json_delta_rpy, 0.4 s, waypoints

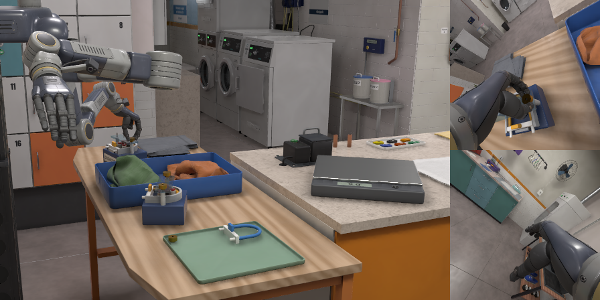R 82 -628 424, 0 -34 -94, 14 -93 34, 96, tips 15 -12 123, 21 106 124, 4 106 125, -13 107 122, -28 104 102. L 383 537 136, -1 0 -100, -88 -47 1, 18, tips 17 -30 124, 23 -63 125, 6 -64 125, -10 -43 56, -22 -42 51. Base. Camera 47 -1781 699, 29 92 -26, 95 -30 1

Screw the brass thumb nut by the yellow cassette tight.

{"right": {"position": {"x": 0.4, "y": 0.3, "z": 0.1}, "rotation": {"roll": 0.0, "pitch": 0.1, "yaw": 0.0}}, "left": {"position": {"x": 2.1, "y": 0.0, "z": -0.5}, "rotation": {"roll": -0.2, "pitch": -0.3, "yaw": -36.1}, "grip": 0.04, "thumb": {"thumb_x": -4.5, "thumb_y": -17.6, "thumb_z": -5.9}, "index": {"index_x": 0.0, "index_y": 6.0, "index_z": -1.6}, "middle": {"middle_x": -0.1, "middle_y": 5.1, "middle_z": -1.4}, "ring": {"ring_x": -0.1, "ring_y": -0.3, "ring_z": -0.3}, "little": {"little_x": 0.6, "little_y": 0.8, "little_z": 0.2}}, "base": {"forward": 0.2, "left": -0.1, "turn_left": 0.0}}
